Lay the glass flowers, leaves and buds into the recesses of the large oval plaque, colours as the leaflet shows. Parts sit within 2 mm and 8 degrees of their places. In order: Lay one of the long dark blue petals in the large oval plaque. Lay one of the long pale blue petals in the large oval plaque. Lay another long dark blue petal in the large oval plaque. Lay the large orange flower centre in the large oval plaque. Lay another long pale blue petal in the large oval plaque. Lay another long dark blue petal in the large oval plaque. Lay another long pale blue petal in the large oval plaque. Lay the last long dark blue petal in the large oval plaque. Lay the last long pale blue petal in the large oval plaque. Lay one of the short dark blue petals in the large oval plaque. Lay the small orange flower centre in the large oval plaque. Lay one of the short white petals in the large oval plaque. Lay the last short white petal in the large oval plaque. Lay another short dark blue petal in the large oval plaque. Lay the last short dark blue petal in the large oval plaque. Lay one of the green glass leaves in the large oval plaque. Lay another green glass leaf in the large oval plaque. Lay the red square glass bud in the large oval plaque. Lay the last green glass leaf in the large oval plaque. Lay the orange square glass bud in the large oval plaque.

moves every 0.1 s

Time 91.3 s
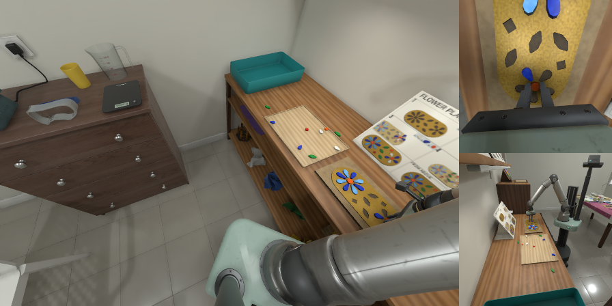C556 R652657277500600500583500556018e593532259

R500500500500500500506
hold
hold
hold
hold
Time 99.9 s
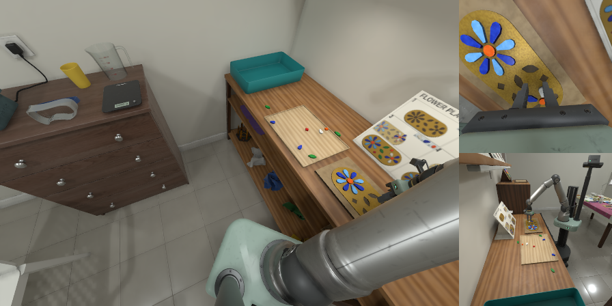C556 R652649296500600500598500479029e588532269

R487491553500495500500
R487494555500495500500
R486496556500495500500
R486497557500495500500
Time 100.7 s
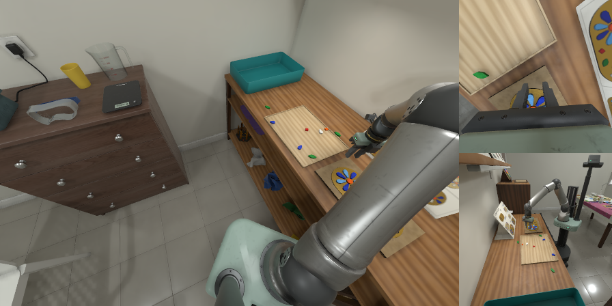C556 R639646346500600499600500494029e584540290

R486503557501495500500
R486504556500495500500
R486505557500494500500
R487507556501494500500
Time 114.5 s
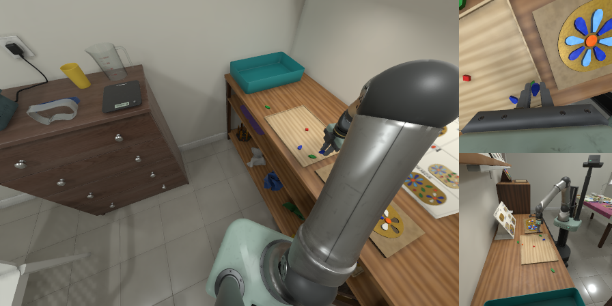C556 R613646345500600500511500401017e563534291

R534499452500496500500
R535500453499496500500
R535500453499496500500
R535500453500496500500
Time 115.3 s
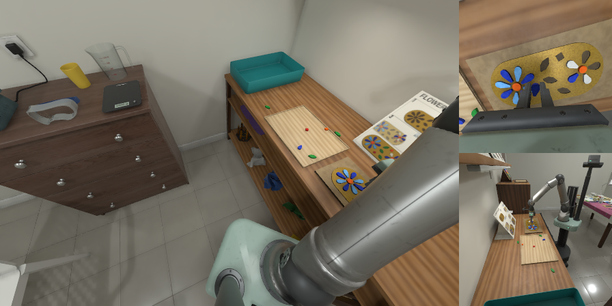C556 R644646303500600501524501403017e578531276

R533505454499497500500
R532507456500497500500
R529508460500497500500
R521511471500497500500
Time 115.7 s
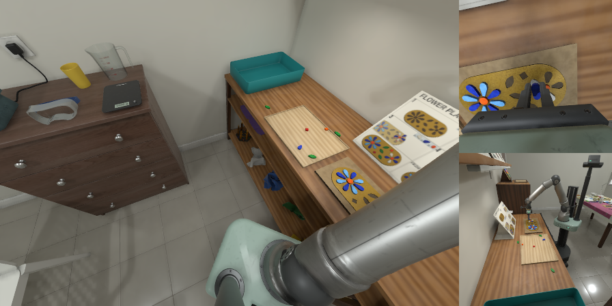C556 R658649283500600500528500404017e589533272

R514512482
R507510491
R502507497
R499505500
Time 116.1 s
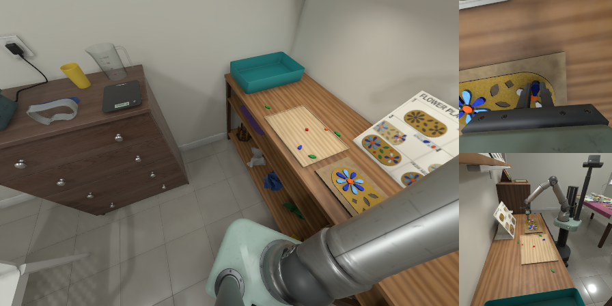C556 R662654278500600500530500405017e593536272

R500503500
R500501500
hold
hold
R500503501
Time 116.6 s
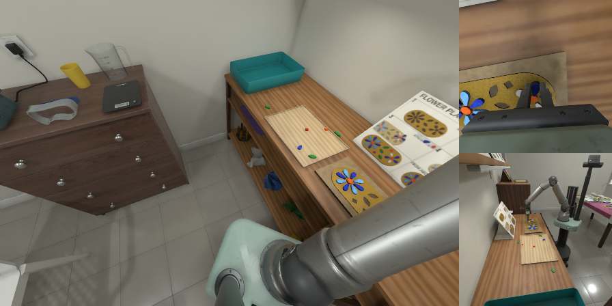C556 R661654278500600500530500405017e594536272

R500505501
R500506500
R500505499
R500504500
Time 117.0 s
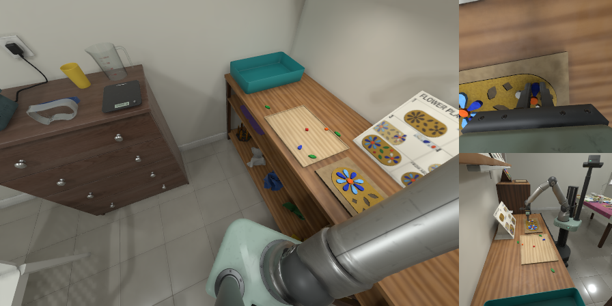C556 R661656278500600500530500405017e595537272

hold
hold
R500500500500500500510
R500500500500500500506
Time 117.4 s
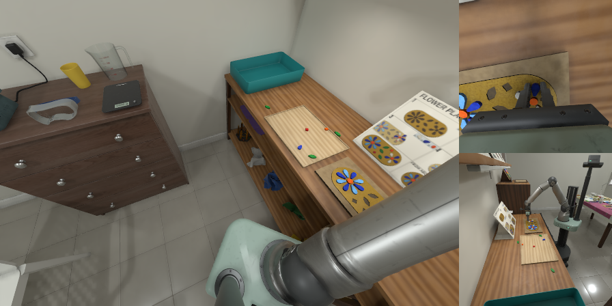C556 R661657278500600500530500405028e595537272

hold
hold
hold
hold
R500494500
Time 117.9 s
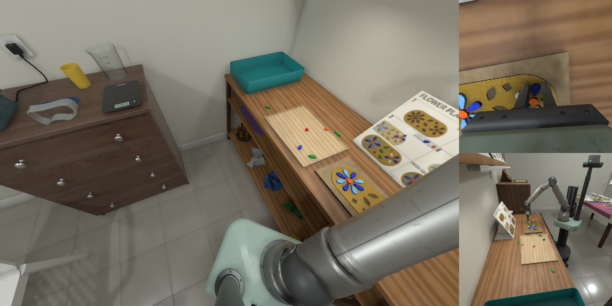C556 R661657278500600500530500405023e595537272

R499488501500499500505
R495485507
R489485515500498500500
R479486526500495500500
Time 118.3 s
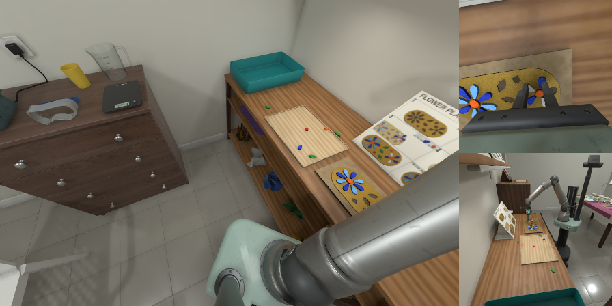C556 R658650283500600500533500405028e590534272

R471488536500493500500
R465491542500493500500
R463493545500492500500
R463495546500492500500
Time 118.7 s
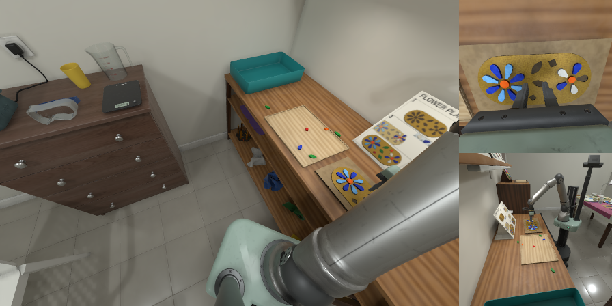C556 R642646302501600500544500410028e579530274

R463497546500492500500
R462499546500492501500
R463499546500492501500
R463500547500492500500
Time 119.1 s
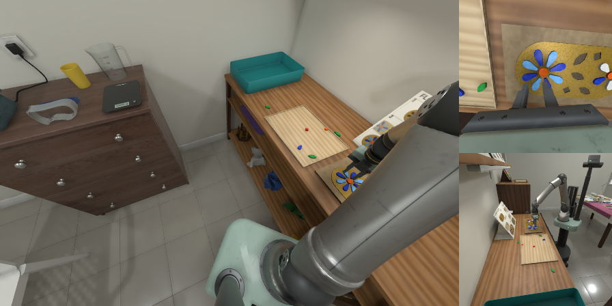C556 R626646322500600500554500416028e572529278

R462501547500492500500
R463503546500492500500
R463504546500492500500
R463505546500492500500
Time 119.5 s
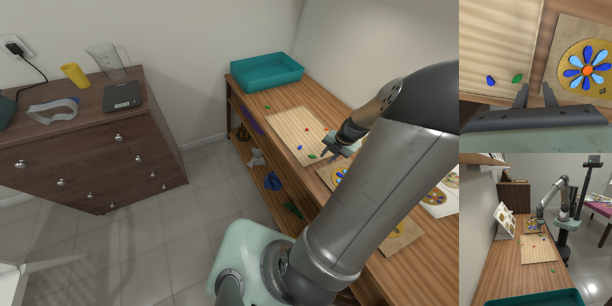C556 R609647343501600499564499424028e566532286

R464506546501492500500
R465509543501492501500
R469511537500493501500
R478513527500495500500e491513520
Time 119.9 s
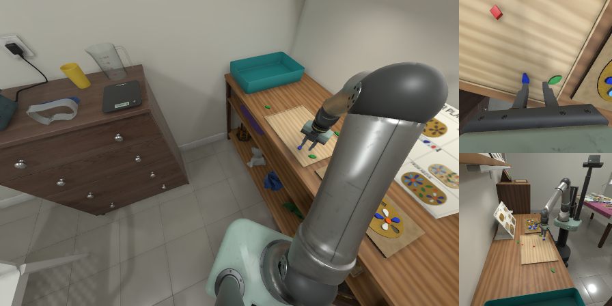C556 R594651361500600499573500431028e562537296

R486514517501497500500
R494510509
R499506502
hold
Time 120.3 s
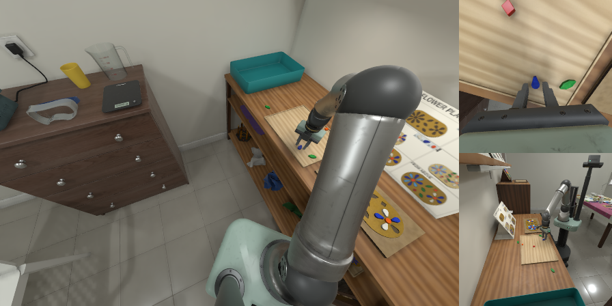C556 R592655364500600500574500432028e560540301

hold
hold
R500506500500499500500
R499510500500498500496
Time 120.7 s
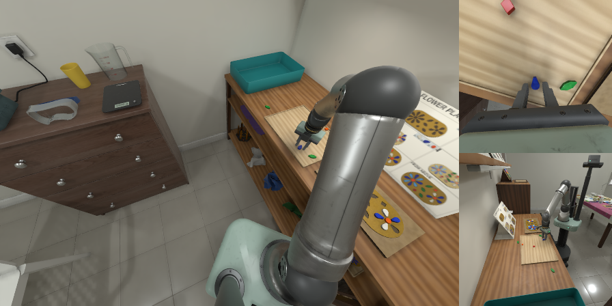C556 R592657364500600500574500433027e561541301

R499508500
R500502499500500500496
R500500500
R500500500500500500496
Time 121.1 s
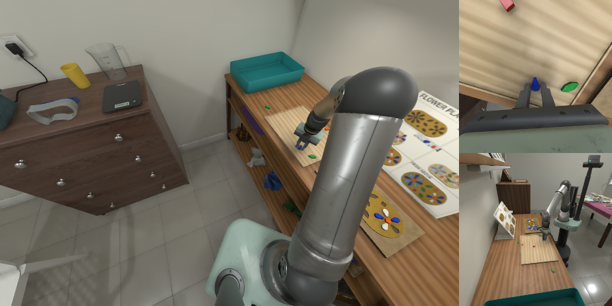C556 R592658364500600500575500434018e561541302

hold
R500500500500500500496
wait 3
R500494500
R501487499
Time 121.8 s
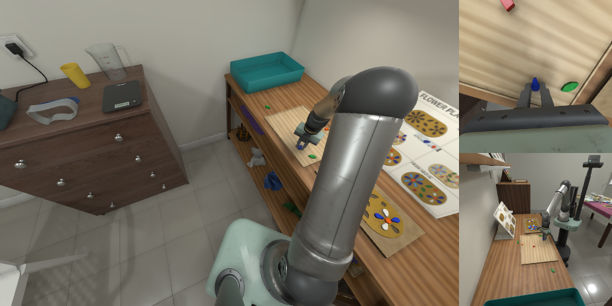C556 R592657364500600500575500434018e561541301

R505484492500498500500
R511484484500494500500
R520485471500490500500
R526487460500487500500
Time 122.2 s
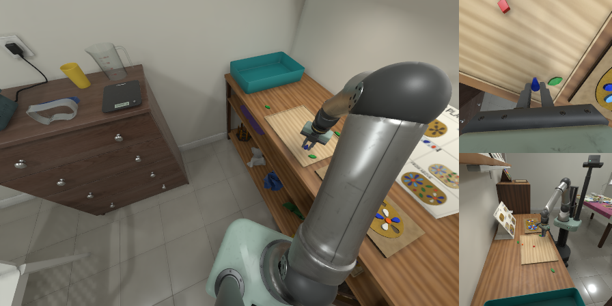C556 R597650356500600500580500440018e563536294

R531490454499484500500
R533492451499483500500
R534494450500483500500
R534495449500483500500
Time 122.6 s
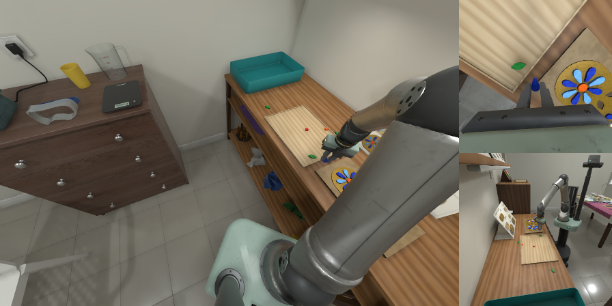C556 R611646335500600501593500463018e568529281

R534496450499482500500
R534497450499482500500
R534499450500483500500
R534500450500483499500
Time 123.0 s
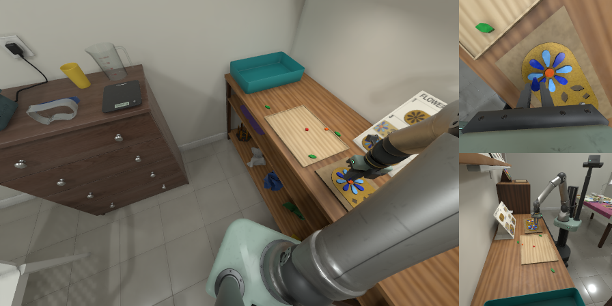C556 R626645313500600500599501489018e574527270

R534500449499482499500
R534501449499482500500
R534503450500483500500
R534505451500483500500
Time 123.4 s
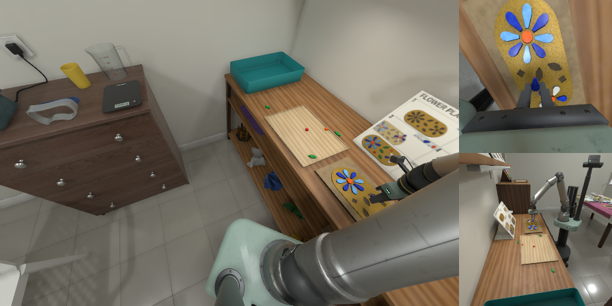C556 R640646293500600500599500512018e580527262

R532507453500483500500
R529510457500485499500
R522512467500489499500
R514514479499493500500
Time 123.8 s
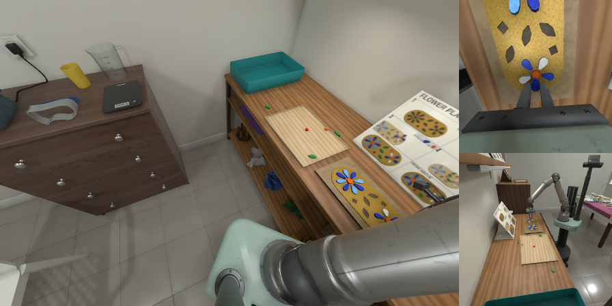C556 R654650272500600501593500537018e589529257

R507512490499496500500
R502508498
R500505500
hold
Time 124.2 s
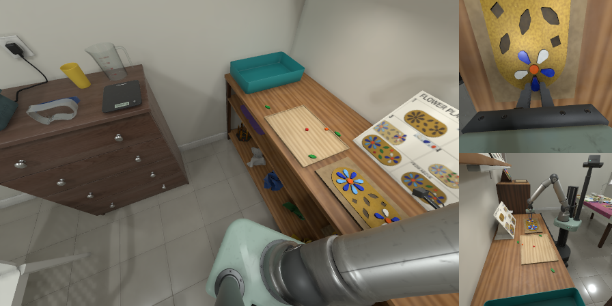C556 R656654269500600500592500540018e593531257

R500501500
hold
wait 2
R500502500
R500505500
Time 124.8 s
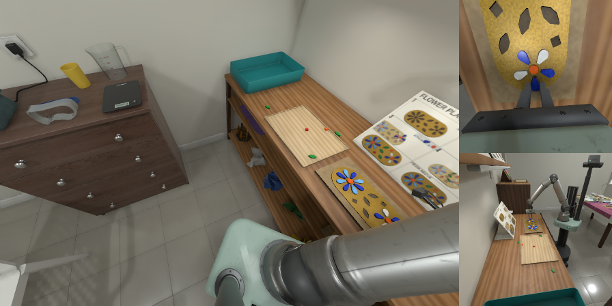C556 R656655269500600500592500540018e593532257

R500506500
R500505500
R499503500
hold
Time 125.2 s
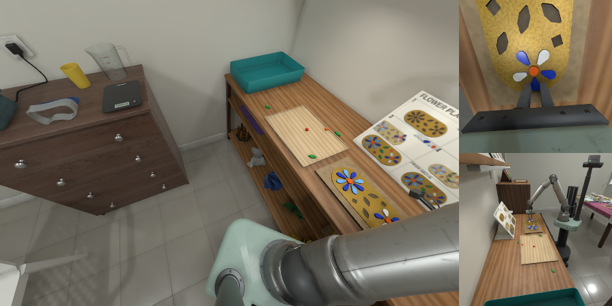C556 R656657269500600500592500540018e595532258

R500500501500501500500
hold
R500500500
R500500500500500500510
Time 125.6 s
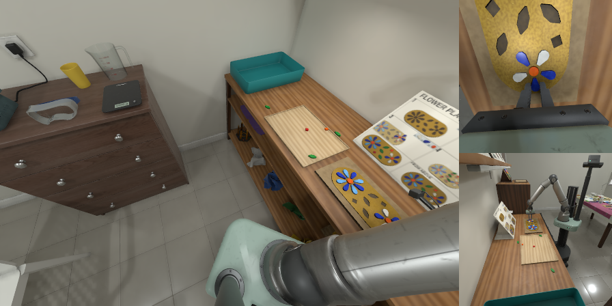C556 R656657269500600500592500539018e595532258

R500500500500500500506
hold
hold
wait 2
R500495500
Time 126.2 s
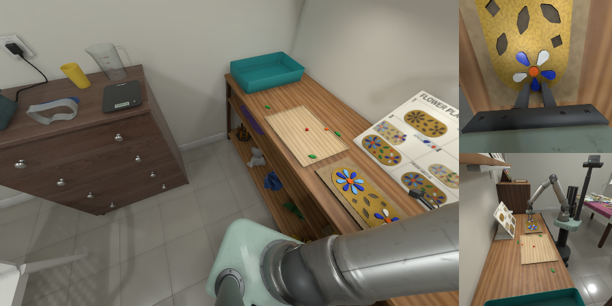C556 R656657269500600500592500539024e595532258

R499488501
R495484507500497500500
R490484515500495500500
R482486528500492500500
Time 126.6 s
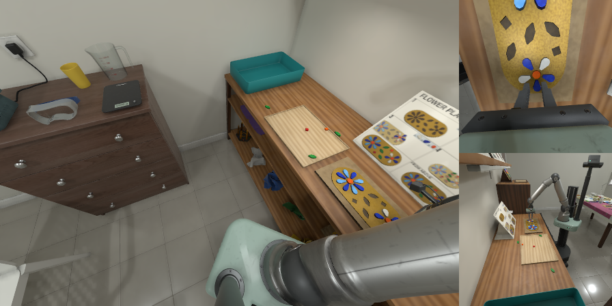C556 R652650274500600500590500544024e590530257

R476488539500488500500
R471491546500486500500
R469493549500485500500
R468495550500485500500
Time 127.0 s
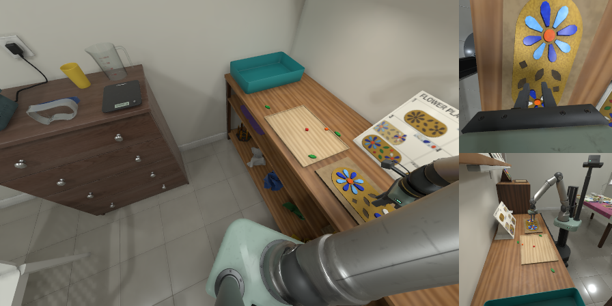C556 R639646295501600500578500563024e582527261

R469498550500485500500
R469499550501485501500
R468500550501485501500
R468502550500485500500
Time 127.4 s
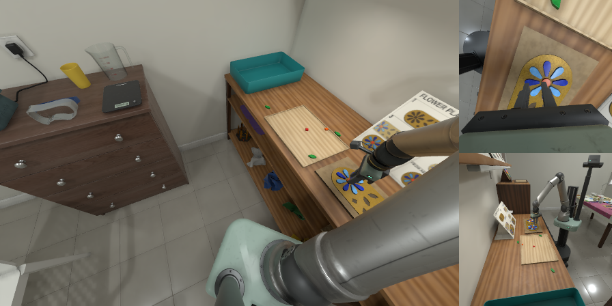C556 R625646317500600500561500579024e578527267

R469503550500485500500
R469505549500485500500
R469507549500485500500
R471509546501486500500e497511527
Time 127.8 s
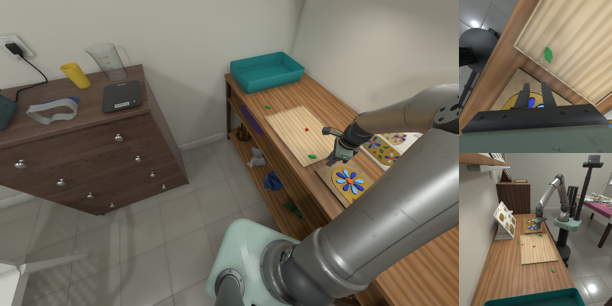C556 R612648339500600499541500591024e577531277

R475511541501488500500
R481513530501491500500
R489515518500494500500
R495511508
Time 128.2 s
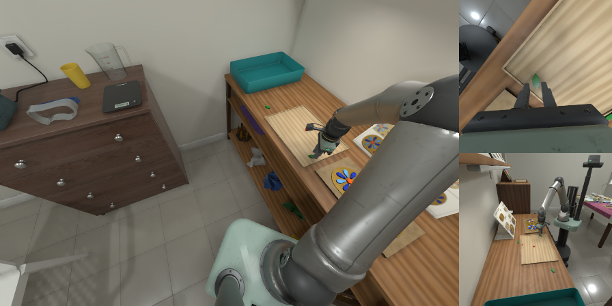C556 R604654350500600499530500595024e577536287

R499506502
R500502499
hold
hold
R500502500
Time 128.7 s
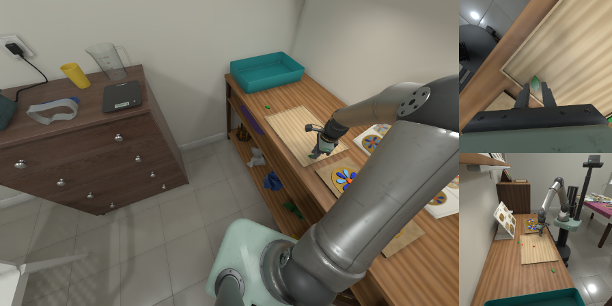C556 R604655350500600500530500595024e577536288

R500504500500501500500
R500506500
R500507500
R500505500
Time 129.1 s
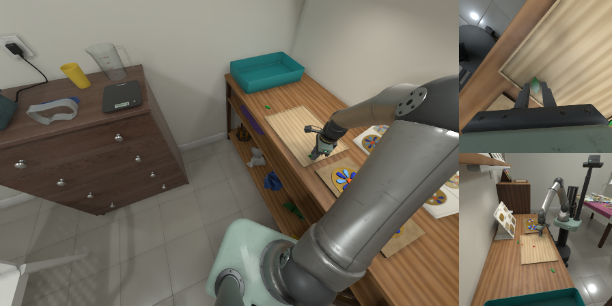C556 R604657350500600500531500595024e578537289

hold
hold
R500500499500500500496
hold
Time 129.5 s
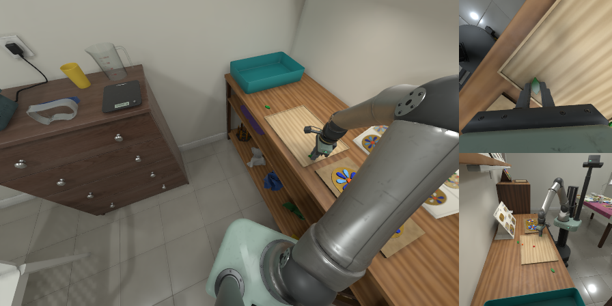C556 R604658350500600500531500595019e578537290

R500500500500500500496
hold
R500500500500500500496
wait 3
R500494500
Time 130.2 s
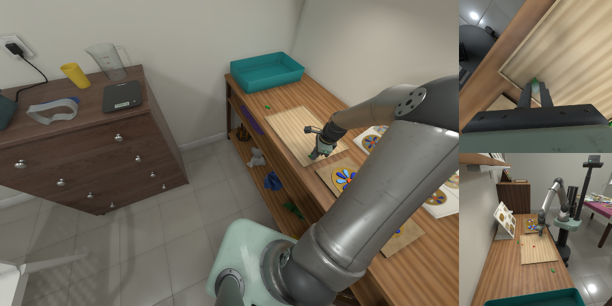C556 R604658350500600500531500595016e578537289

R500487499500501500500
R504484493500504500500
R510484486500509500500
R518486474500516501500
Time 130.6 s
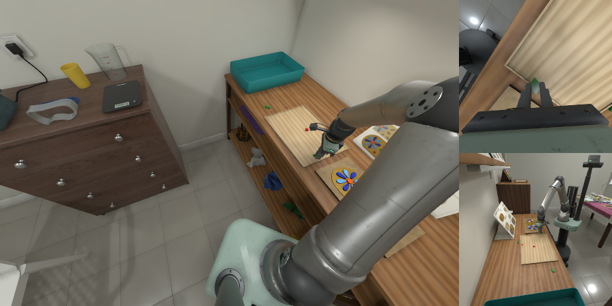C556 R606652347501600500538500593016e576534285

R525488464500522501500
R529490458500526500500
R531493456500528500500
R532496455500529500500
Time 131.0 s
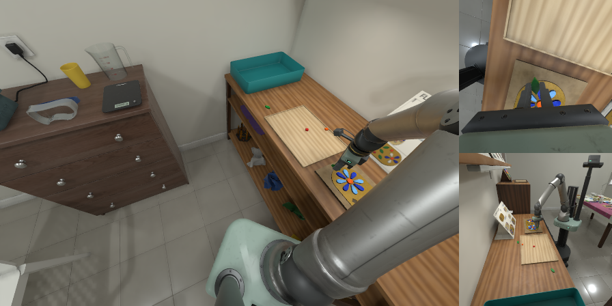C556 R620647327500600501574500568016e576529275

R531498454499529500500
R531499454499528500500
R531501455500528500500
R529505457500527500500
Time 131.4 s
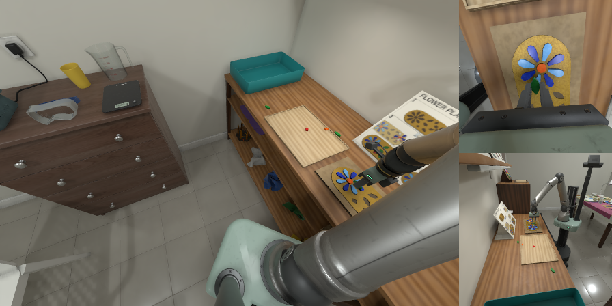C556 R634647307500600500596500530016e578528269

R527508462499524500500
R520511472499518500500
R513513482500511499500
R506511491500505499500
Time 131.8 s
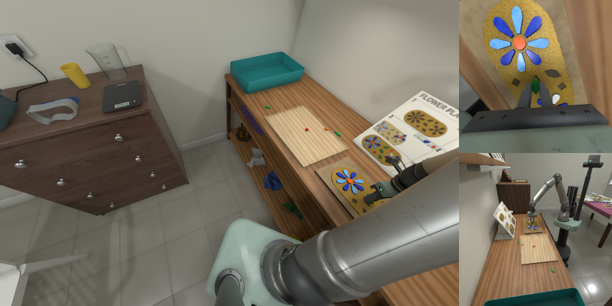C556 R642652295500600500600500506016e584529268

R502508497
R500505500
R500503500500500500500
hold
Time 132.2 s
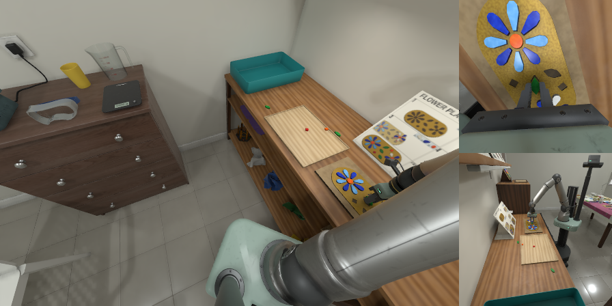C556 R642654295500600500600500506016e585530269

hold
hold
R499502501500501500500
R499505501500503500500
R500506500
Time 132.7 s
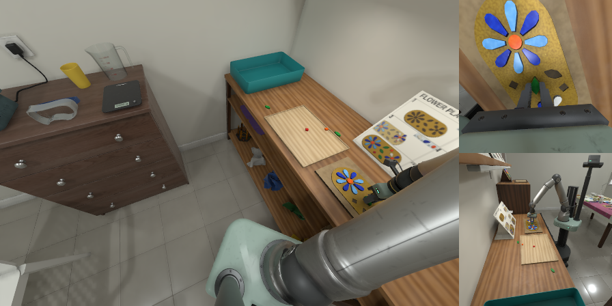C556 R642656295500600500600500503016e586531269

R500506500
hold
hold
hold
R500500500500500500510
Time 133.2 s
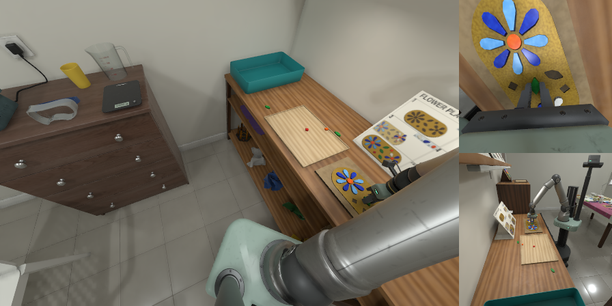C556 R642657295500600500600500503016e586531270

R500500500500500500506
hold
hold
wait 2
R500495500
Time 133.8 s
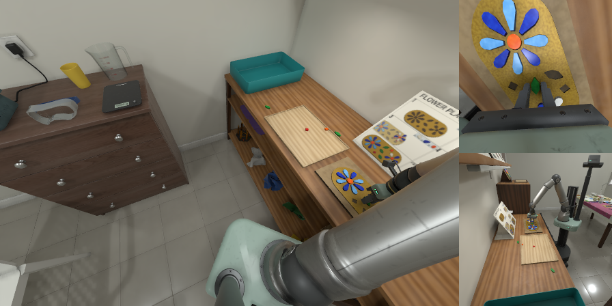C556 R642657295500600500600500503022e586531270

R500489502
R501485508500499500500
R502484518500497500500
R504485532500495500500
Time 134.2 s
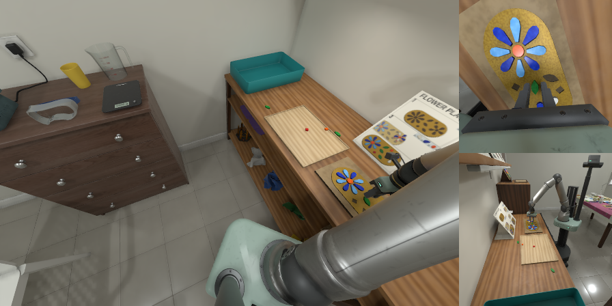C556 R643650301500600500600500506022e584530269

R505488544500493500500
R506491552500492500500
R506494555500492500500
R507496557500491500500
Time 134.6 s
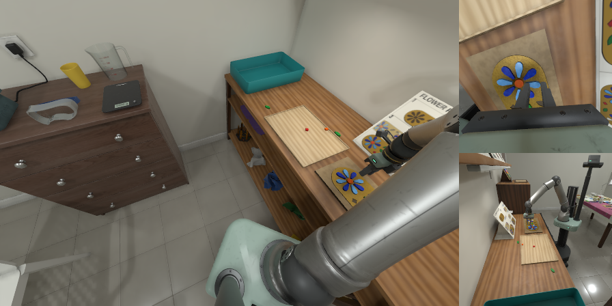C556 R645646324500600500598500518022e586534278

R507498557500491500500
R506499557501491500500
R506500557501491500500
R506502557500491500500
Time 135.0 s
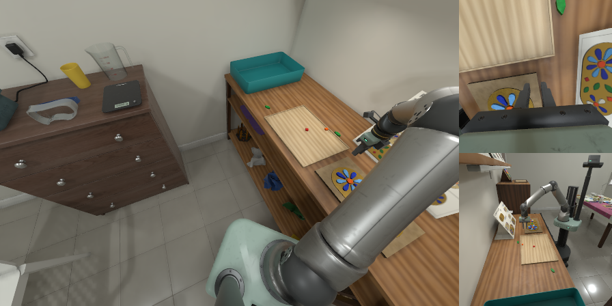C556 R648646347500600500595500530022e591545290

R507504557500492499500e509534534
R507505557501492499500e509539534
R506506556501491500500e511545532
R507509552501492500500
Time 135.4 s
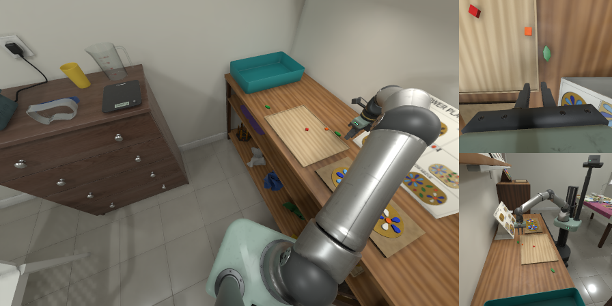C556 R651648375500600500590501544022e596562305

R505512546501493500500
R504514533500495499500
R503515520500497499500
R501510510
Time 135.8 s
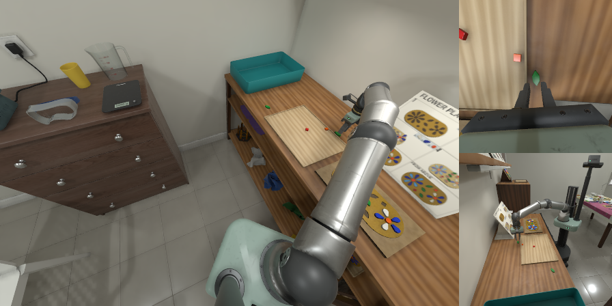C556 R652654387500600499587500550022e599583315

R501506503
R501502501501500500500
hold
R500500500
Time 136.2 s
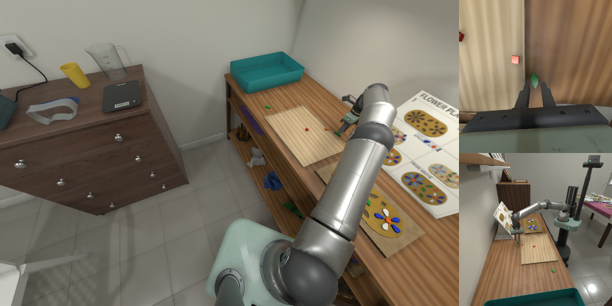C556 R652655388500600500587500550022e600585315

hold
hold
R500502500
R499505500
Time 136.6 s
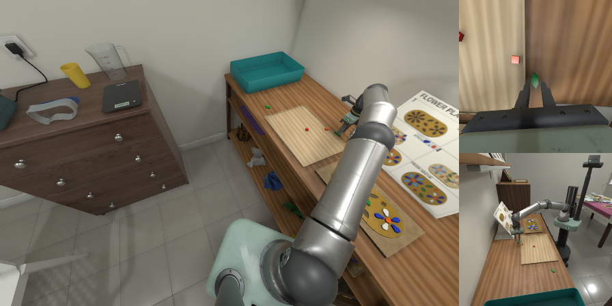C556 R652656388500600500587500550022e600584315

R499510500
R500513500
R500510499
R500508499500500500497
